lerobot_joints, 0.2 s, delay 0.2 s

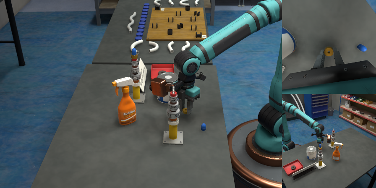R joints -12 -6 119 0 67 -23, 557 107 38, 0 0 -100, -58 81 0, 28. Camera 939 1421 967, -12 -84 -53, -99 17 -4
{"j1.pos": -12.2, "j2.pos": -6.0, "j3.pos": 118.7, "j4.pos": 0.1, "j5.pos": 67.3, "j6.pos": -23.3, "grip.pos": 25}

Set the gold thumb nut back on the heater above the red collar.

{"j1.pos": -15.5, "j2.pos": -5.0, "j3.pos": 107.9, "j4.pos": -0.1, "j5.pos": 77.1, "j6.pos": -34.5, "grip.pos": 0}
